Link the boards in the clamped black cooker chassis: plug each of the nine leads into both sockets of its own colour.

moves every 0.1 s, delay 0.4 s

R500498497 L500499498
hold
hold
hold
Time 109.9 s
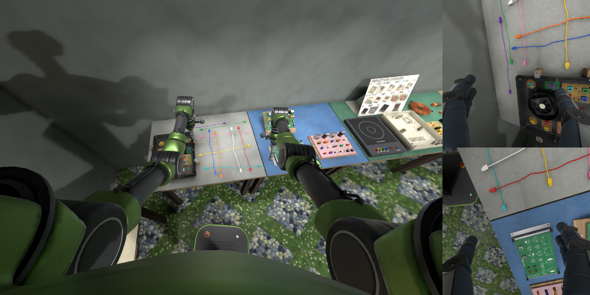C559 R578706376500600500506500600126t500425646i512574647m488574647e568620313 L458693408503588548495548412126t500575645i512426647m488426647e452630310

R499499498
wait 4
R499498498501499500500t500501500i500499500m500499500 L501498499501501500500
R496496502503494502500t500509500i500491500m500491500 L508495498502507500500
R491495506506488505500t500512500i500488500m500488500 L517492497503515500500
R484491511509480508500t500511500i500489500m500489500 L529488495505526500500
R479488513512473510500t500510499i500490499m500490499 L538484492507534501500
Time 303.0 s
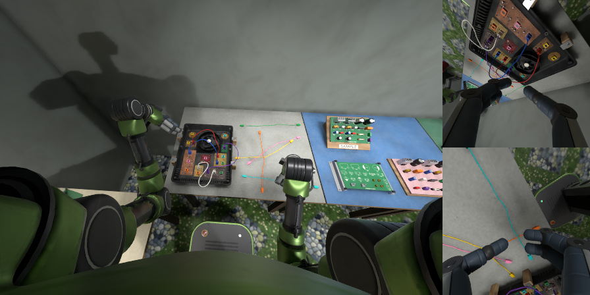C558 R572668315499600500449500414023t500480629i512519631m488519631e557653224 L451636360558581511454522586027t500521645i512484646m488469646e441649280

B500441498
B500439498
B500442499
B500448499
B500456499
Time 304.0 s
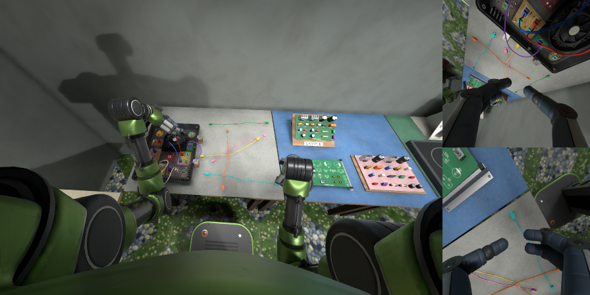C558 R571669315499600500449500414023t500480629i512519631m488520631e554653224 L451636360558581511454522586027t500521645i512484646m488469646e437649280

hold
hold
L504498499
hold
hold
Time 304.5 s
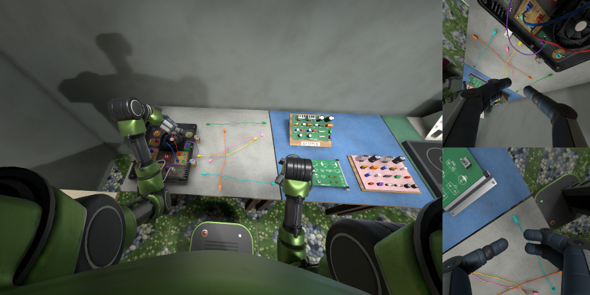C558 R572668315500600500449500414023t500480629i512519631m488520631e558653224 L452636360558581511454522586027t500521645i512484646m488469646e442649280

hold
hold
hold
hold
R499512499
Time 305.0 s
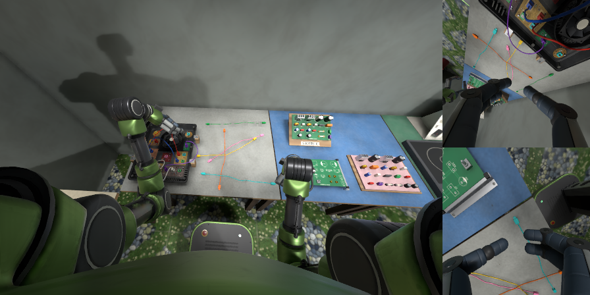C558 R572668315500600500449500414023t500480629i512519631m488520631e557653224 L451636360558581511454522586027t500521645i512484646m488469646e440649280

R498526500500499500500
R497544501500497500500
R496555501500495500500
R497559500500494500500
R498555499501495500500
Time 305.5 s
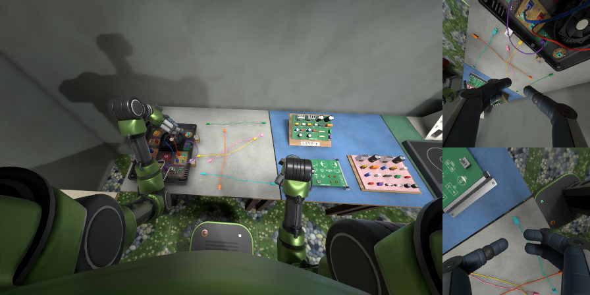C558 R572670315500600500449500414023t500480629i512519631m488520631e557653223 L452636360558581511454522586027t500521645i512484646m488469646e441649280

R499544499501496500500
R500532499
R500519499
hold
hold
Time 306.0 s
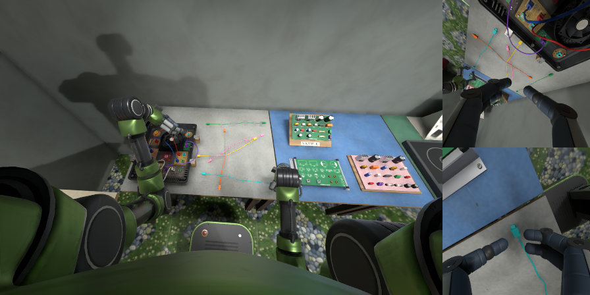C558 R571693316500600499455499411023t500480629i512519631m488520631e557651216 L452636360558581511454522586027t500521645i512484646m488469646e441649281

hold
Rt500504501i500496500m500496500
Ri500495500m500495500
Ri500495500m500495500
Rt500505500i500495500m500495500
Rt500505500i500495500m500495500
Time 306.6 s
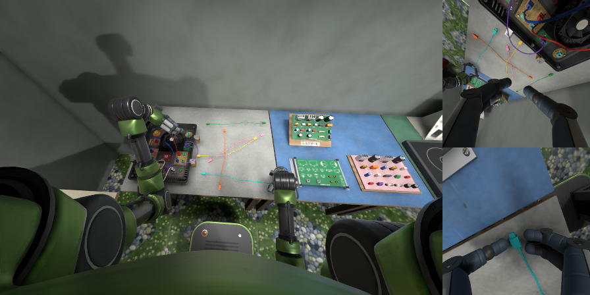C558 R570699316500600500456500410022t500480629i512519631m488520631e557651214 L452636360558581511454522586027t500521645i512484646m488469646e441649281

Rt500505500i500495500m500495500
Rt500499500i500495500m500500499
Rt500501499i500499499m500499499
Rt500503498i500498498m500497498
Rt500507497i500497498m500495498
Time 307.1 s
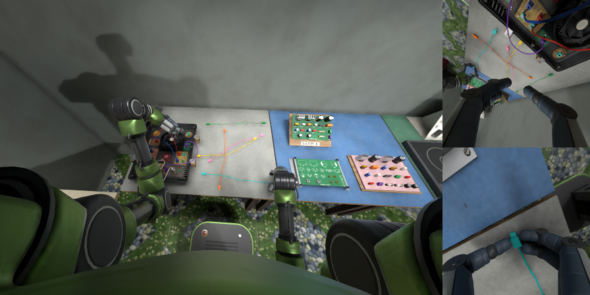C558 R571699316500600500456500410012t500484629i512513631m488514631e557651214 L452636360558581511454522586027t500521645i512484646m488469646e441649280

R500498499t500508496i500496497m500494497
R497485499
R492469500501502499500t500506497
R484449501504504496500
R476435502506508493500i500495498
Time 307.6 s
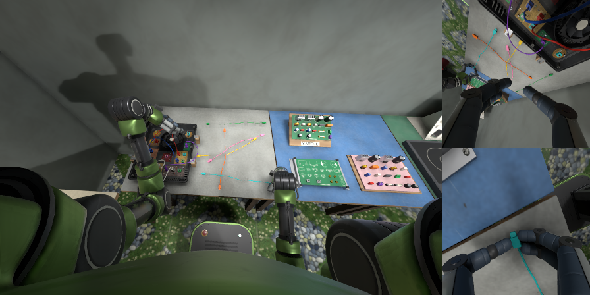C558 R570699316500600500456500410009t500486629i512510630m488513631e557651214 L452636360558581511454522586027t500521645i512484646m488469646e441649281

R468428503509511490500
R461427504512514488500 L503499499
R455430505513516486500 L516499500
R451432506514517485500 L533498502
R448434506515518484500 L551497503500502502500
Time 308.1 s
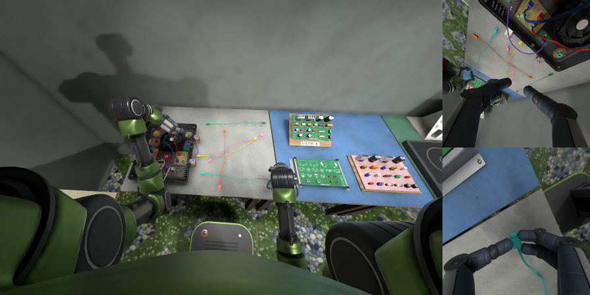C558 R566685316504600503453505412008t500487628i512511630m488513631e560651215 L452636360558581511454522586027t500521645i512484646m488469646e441649281

R446435505515518484500 L565495504500504503500
R445435504514517485500 L574494505500507505500
R445435505513515487500 L580494505500508506500
R448433507510513489500 L583495505500510507500
R456433511508511491500 L584497505500511508500
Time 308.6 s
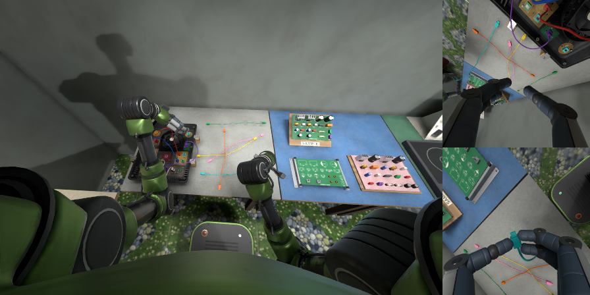C558 R548655320527594519439532428008t500487628i512511631m488513631e563654235 L461636361558581510454522586027t500521645i512484646m488469646e444649281

R479435521505507494500 L584504504500512509500
R506441531 L582513503500512509500
R535454538 L577527501500511509500
R555467541 L572539500500511508500
R566477541 L564551498500510507500
